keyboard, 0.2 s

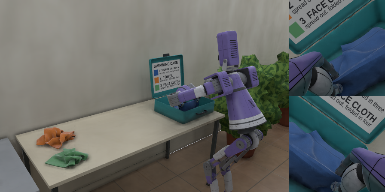R 516 833 2238, 0 100 0, -64 0 77, 5, tips 15 40 123, 20 60 125, 4 60 125, -12 56 122. L 355 833 2103, 0 100 0, 64 0 -77, 1, tips 17 -44 122, 21 -60 126, 4 -59 125, -12 -54 122. Base. Camera 922, 1 33 94, 100 -3 0

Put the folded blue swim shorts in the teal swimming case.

R> d8 f9 s10 x5 L> d8 f8 s10 x1
